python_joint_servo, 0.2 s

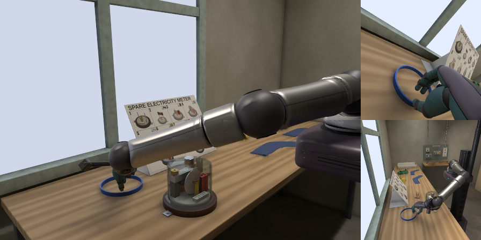R joints -75 94 -65 51 12 53 93, 600 400 46, 29 -19 -94, 79 -50 35, 17, tips 15 31 124, 23 62 126, 6 63 126, -10 40 66, -22 39 60. Torso joints 735. Base. Camera -126 844 439, 69 -69 -21, -71 -71 -2
arm.servo_j([-1.317, 1.633, -1.143, 0.892, 0.218, 0.924, 1.625])
arm.gripper.move(0.017)
arm.move_thumb(0.015, 0.031, 0.124)
arm.move_index(0.023, 0.062, 0.126)
arm.move_middle(0.006, 0.063, 0.126)
arm.move_ring(-0.010, 0.040, 0.066)
arm.move_little(-0.022, 0.039, 0.060)
torso.move(0.735)
base.move(0.000, 0.000, 0.000)

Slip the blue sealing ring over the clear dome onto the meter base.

arm.servo_j([-1.308, 1.657, -1.138, 0.869, 0.222, 0.921, 1.646])
arm.gripper.move(0.011)
arm.move_thumb(0.015, 0.035, 0.124)
arm.move_index(0.023, 0.056, 0.125)
arm.move_middle(0.006, 0.058, 0.125)
arm.move_ring(-0.010, 0.040, 0.067)
arm.move_little(-0.021, 0.039, 0.060)
